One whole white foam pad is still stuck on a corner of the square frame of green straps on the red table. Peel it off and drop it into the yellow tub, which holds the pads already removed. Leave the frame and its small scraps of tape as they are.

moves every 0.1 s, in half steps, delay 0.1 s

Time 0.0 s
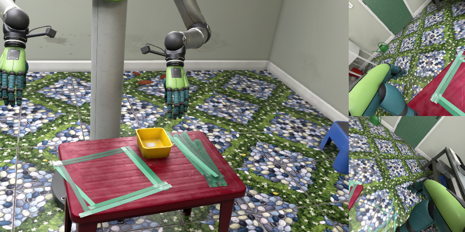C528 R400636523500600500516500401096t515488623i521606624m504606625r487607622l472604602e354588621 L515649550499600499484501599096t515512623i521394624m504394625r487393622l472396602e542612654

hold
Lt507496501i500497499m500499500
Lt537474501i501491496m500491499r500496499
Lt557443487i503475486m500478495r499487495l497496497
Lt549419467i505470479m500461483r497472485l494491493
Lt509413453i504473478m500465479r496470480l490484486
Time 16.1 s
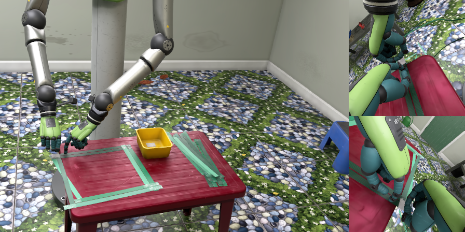C528 R410722576500600500539500408000t517541606i519551607m506544572r490540564l479539557e371619655 L435723584509599506586489549000t533422594i528390621m505459564r490462559l478463555e504623635

R499504496t499481502i498521502m500500502 L500480500
R499504498i498516502m500500502 L498484491
R499504498500502500500t500493500i499506500 L493494479
R499504498 L495504482
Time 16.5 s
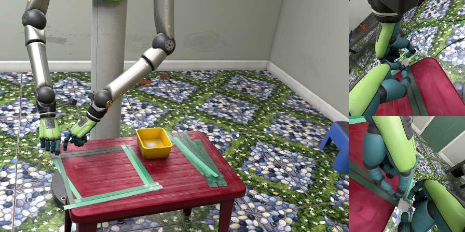C528 R410723575500600500539500408019t516523607i517572608m506544574r490540566l479539559e372618653 L435719583509599506586489549000t533422594i528390621m505459564r490462559l478463555e506623636

R499504498i500499500 L497510495
R499504498i500499500 L500514500
R499504496 L500514500
R499504496t500501500i500499500 L501512502
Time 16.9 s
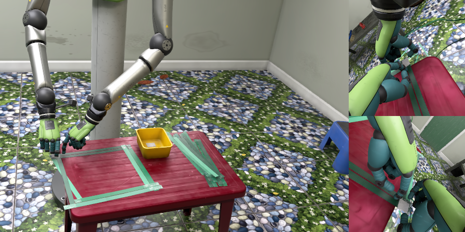C528 R410724575500600500538500408021t517522607i517572608m506544574r490540566l479539559e373618652 L434722581509599506586489549000t533422594i528390621m505459564r490462559l478463555e503622633

L503510503
R501502498
L500502500
hold
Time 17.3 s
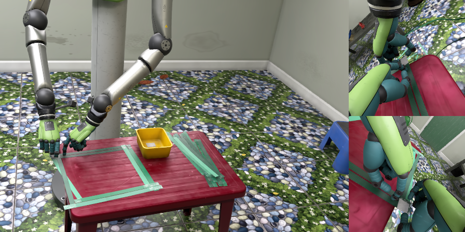C528 R410725574500600500538500408020t517523607i517571608m506544574r490540566l479539559e374617651 L434723582509599506586489549000t533422594i528390621m505459564r490462559l478463555e502622633

hold
R499508502
R498516499
R498516499
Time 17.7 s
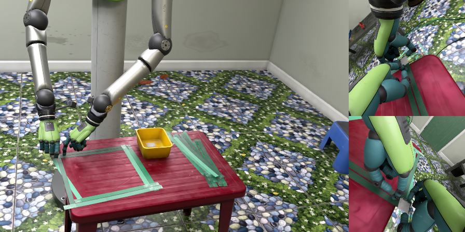C528 R410726574500600500538500408020t517523607i517571608m506544574r490540566l479539559e374617650 L434724582509599506586489549000t533422594i528390621m505459564r490462559l478463555e502622633

R499512498
R500510500 Li501500501
R498508499
R498508501
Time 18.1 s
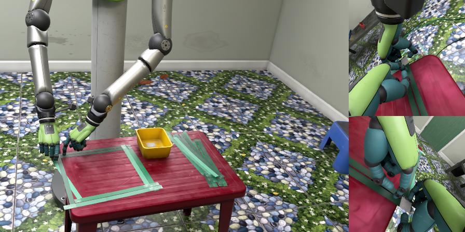C528 R409728574500600500539500408019t517523607i517570607m506544574r490540566l479539559e378616646 L434723582509599506586489549000t533422594i529390622m505459564r490462559l478463555e502622633

Li500499499
Ri499502501
Li500499499
Li500502501
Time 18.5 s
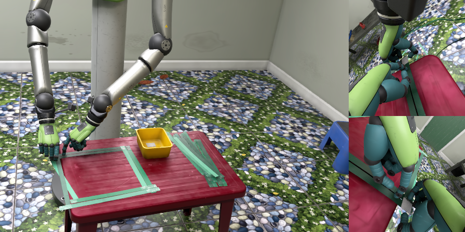C528 R409729574500600500539500408019t517523607i517570607m506544574r490540566l479539559e379615644 L434723582509599506586489549000t533422594i529388621m505459564r490462559l478463555e502622633

Ri499503502
Li500503501
R500504500
hold
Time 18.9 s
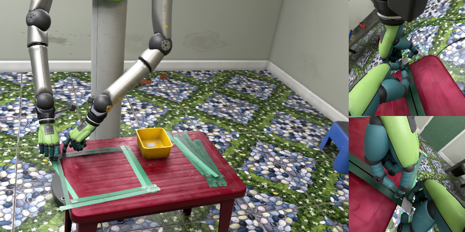C528 R409729574500600500539500408019t517523607i517570607m506544574r490540566l479539559e379615644 L434723582509599506586490549000t533422594i529389621m505459564r490462559l478463555e502622633

R501504498 Li500503501
Ri499503502
hold
Li500503501
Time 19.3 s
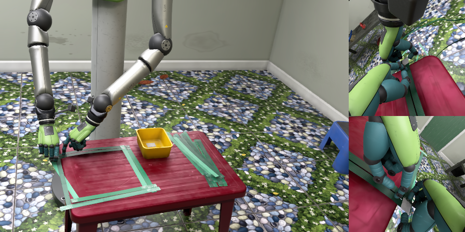C528 R409729573500600500539500408019t517523607i517570607m506544574r490540566l479539559e381614642 L434723581509599505586490549000t533422594i529389621m505459564r490462559l478463555e502622633

Ri499504502
R501504502
R499504502 Li500503501
hold
R499504502
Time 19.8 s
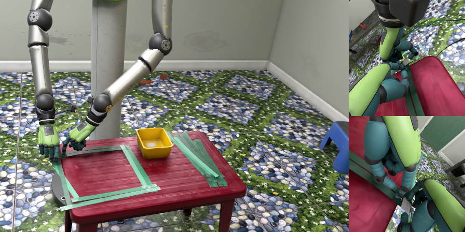C528 R409730573500600500539500408019t517523607i517571607m506544574r490540566l479539559e381614642 L434723581508599505586490549000t533422594i529390621m505459564r490462559l478463555e502622633

Li501504502
hold
R499502502
hold
